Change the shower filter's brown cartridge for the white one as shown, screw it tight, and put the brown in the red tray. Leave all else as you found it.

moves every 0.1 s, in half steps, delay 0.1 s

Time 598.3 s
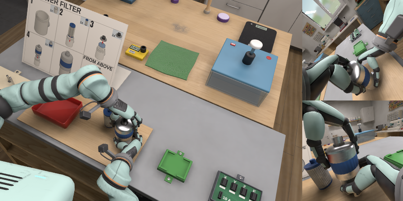C551 R496686358463553576590499544044t513508605i518563605m503565605e526697258 L495670358500600500401500515058t514495605i518423607m503427605e404650357

L499498496500598500500t499510499i500492498m501492500
L498498498500608500500t499507500i500491498
L498496498500610500500t499503500m500498500
L498496498500610500500
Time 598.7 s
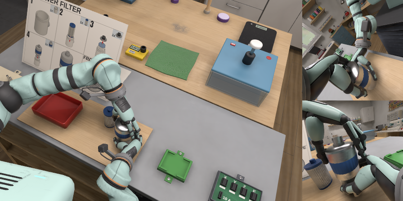C551 R496686358463553576590499544044t513507605i518563605m504565605e526697258 L494670358500600500434500575074t513503604i517414605m504420605e413641359

L498496498502610500500
L498496500502608500500t500499500i500499500
L500496500502608500500i500501500
L500496500502610500500i500502500
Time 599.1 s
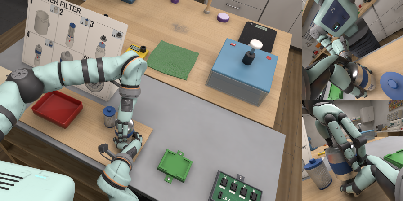C551 R496686358463553576590500544044t513507605i518563605m504565605e526697258 L494670358501600499523500597074t513502604i517413605m504419605e437621355

L500496500502610500500i500503500
L500496500504610501500i500503500
L498498500504610501500i500504500
L498498500503610503500
